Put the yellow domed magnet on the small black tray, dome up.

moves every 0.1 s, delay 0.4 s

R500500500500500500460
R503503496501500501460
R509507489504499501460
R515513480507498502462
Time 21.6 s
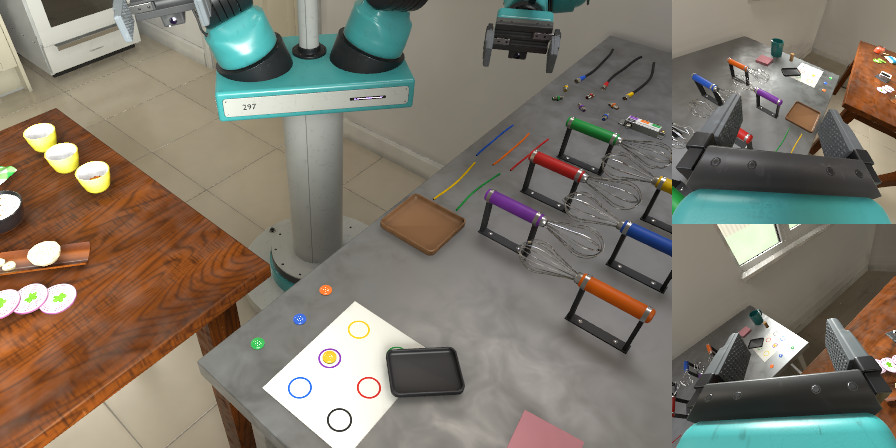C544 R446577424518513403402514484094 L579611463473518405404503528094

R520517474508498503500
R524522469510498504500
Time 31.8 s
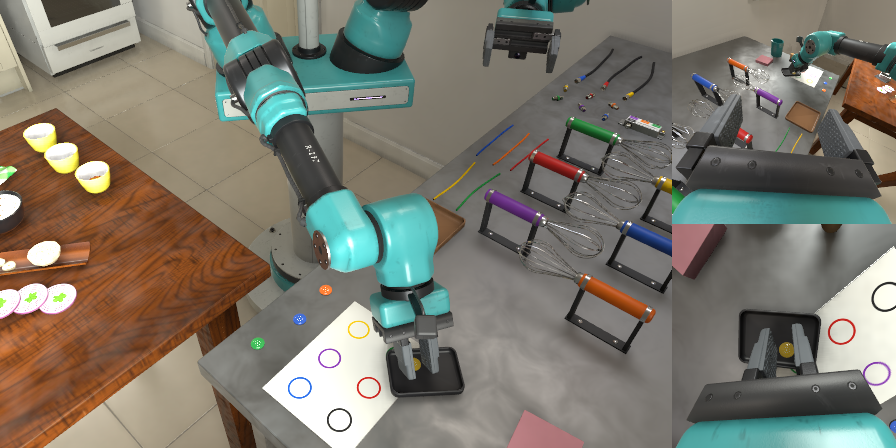C544 R531666348516584448404500472027 L579611463473518405404503528094

R500486501
R499477504
R497470507
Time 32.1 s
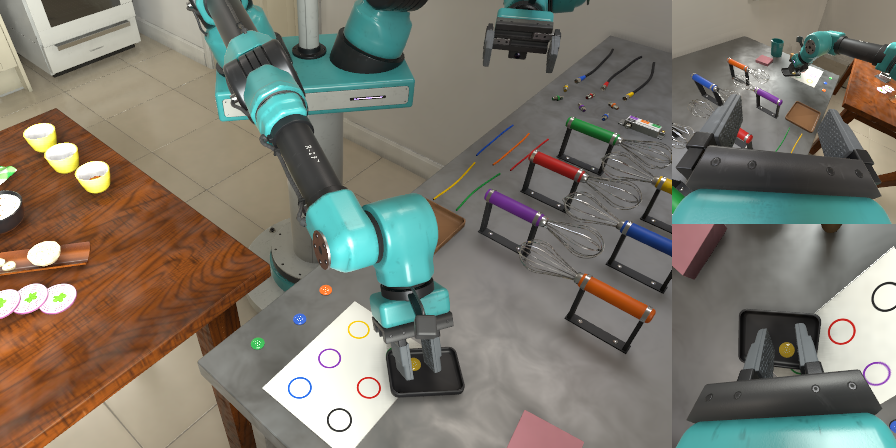C544 R531666348516584448404500472029 L579611463473518405404503528094

R496465512
R495465517
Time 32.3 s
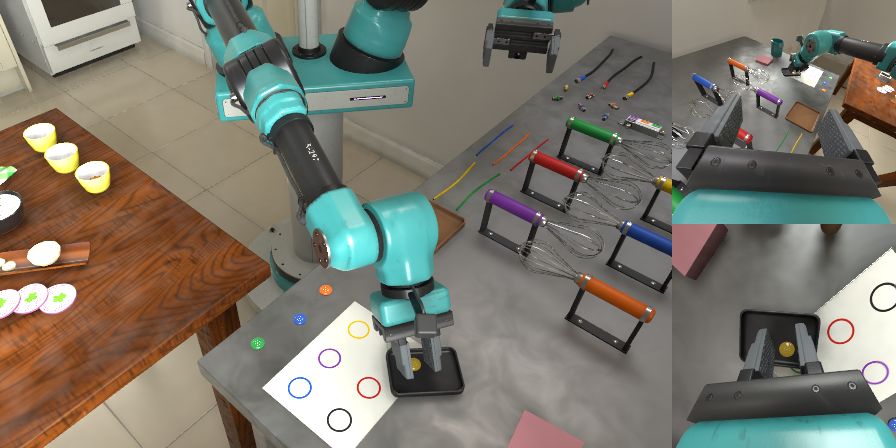C544 R531665348516584448404500472029 L579611463473518405404503528094

R495468519
R495478518
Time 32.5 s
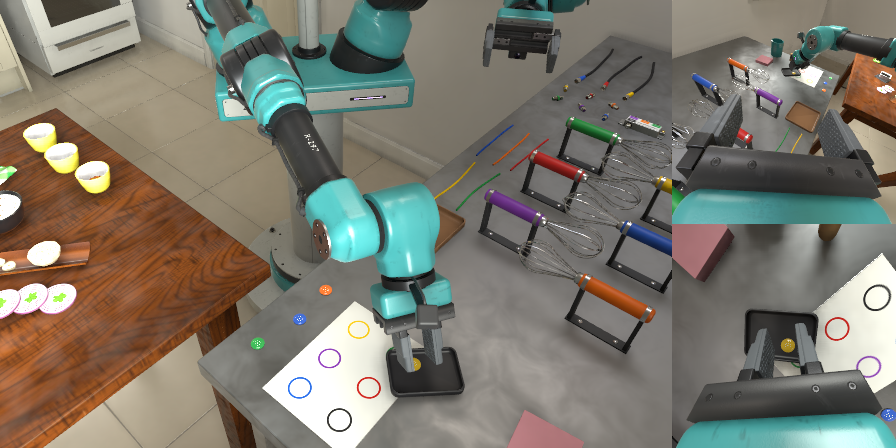C544 R531660349516584448404500472029 L579611463473518405404503528094

R495485515
R496490511
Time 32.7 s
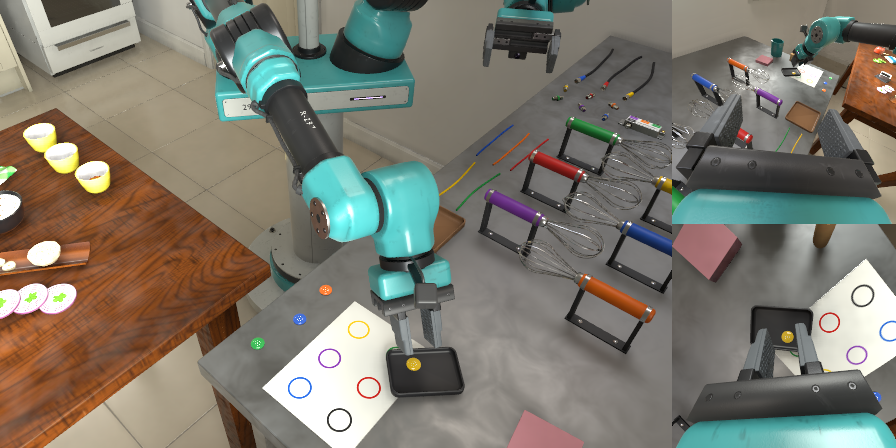C544 R530653351516584448404500472029 L579611462473518405404503528094

hold
R500499501
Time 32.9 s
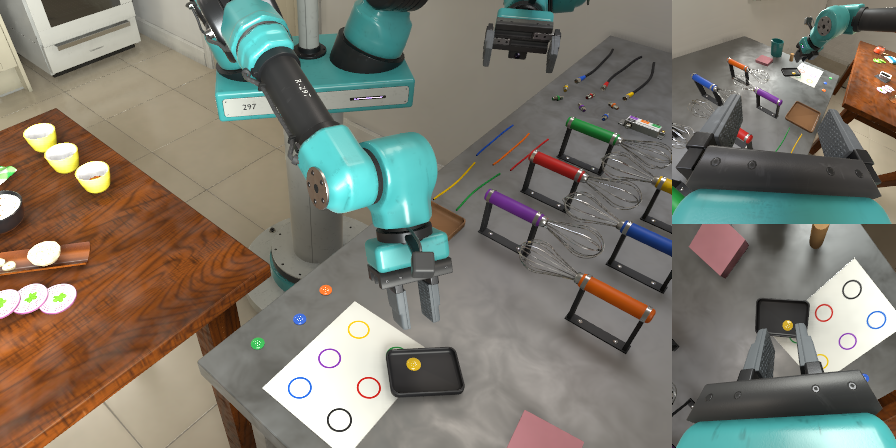C544 R529645355516584448404500472029 L579611463473518405404503528094

hold
R500499500500501500500
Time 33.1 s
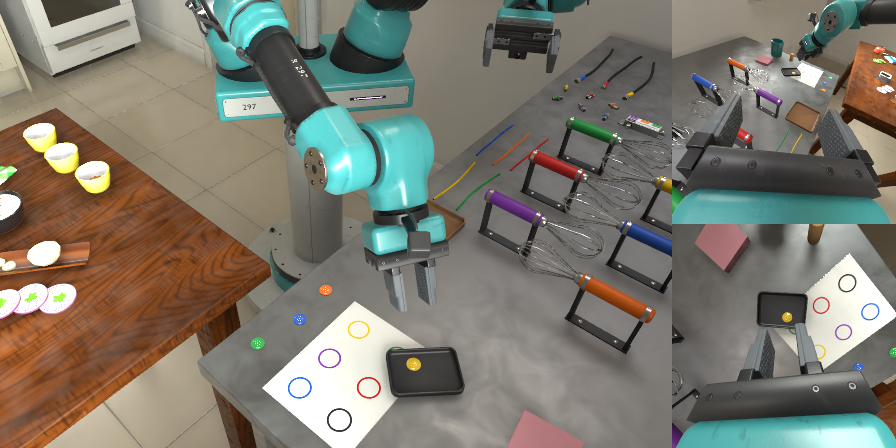C544 R528642359516584448404500472029 L579611463473518405404503528094

hold
hold
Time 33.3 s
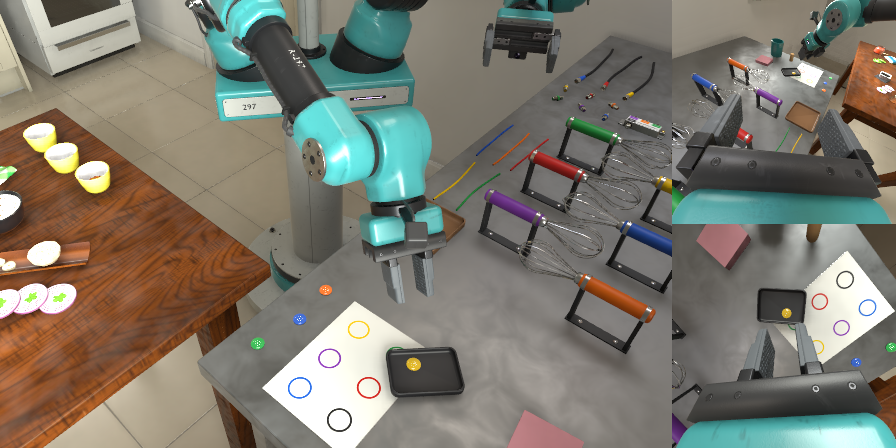C544 R527641360516584448404500471029 L579611463473518405404503528094

hold
hold
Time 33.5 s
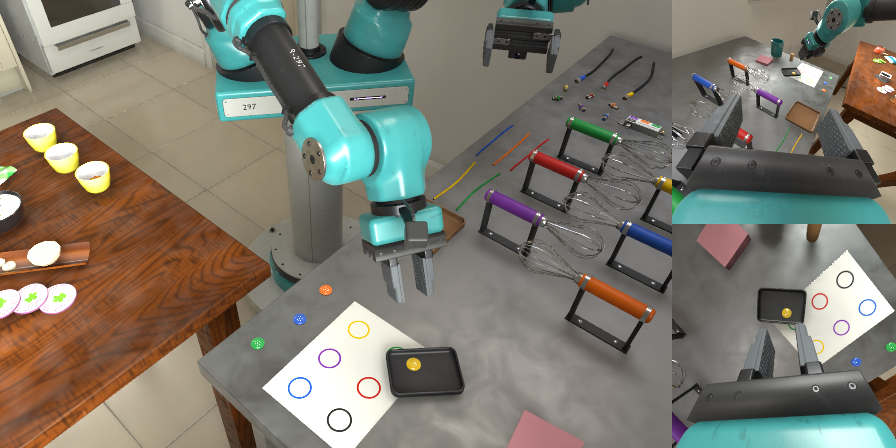C544 R527641360516584448404500471029 L579611463473518405404503528094

hold
hold
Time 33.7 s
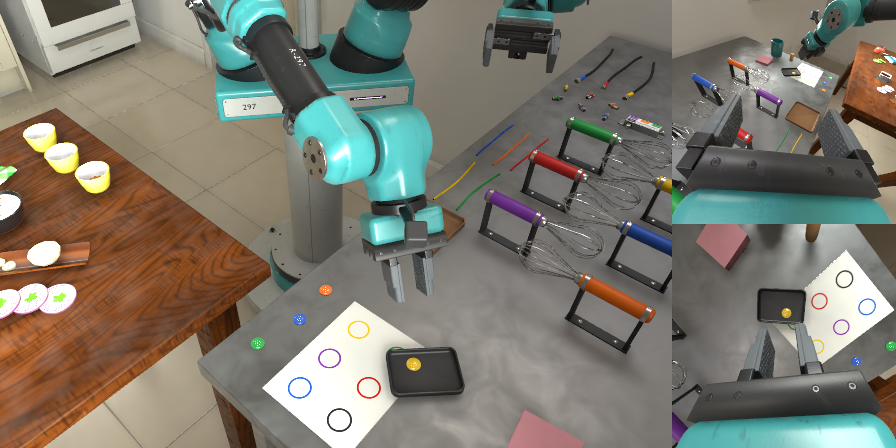C544 R527641360515584448404500472029 L579611463473518405404503528094

hold
hold
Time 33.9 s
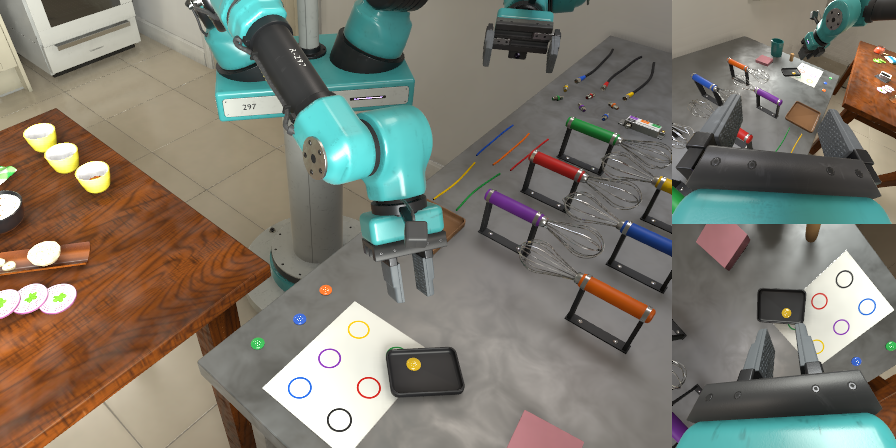C544 R527641360515584448404500472029 L579611463473518405404503528094

hold
hold
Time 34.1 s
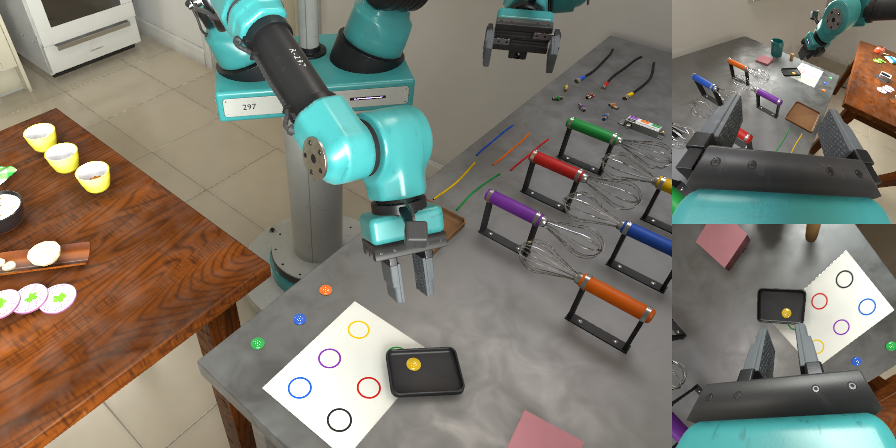C544 R527641360515584448404500472029 L579611463473518405404503528094

hold
hold
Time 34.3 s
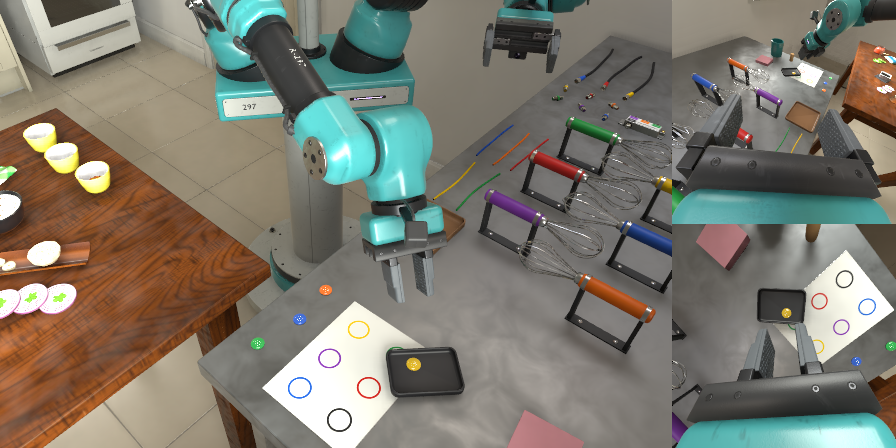C544 R527641360515584448404500472029 L579611463473518405404503528094

done
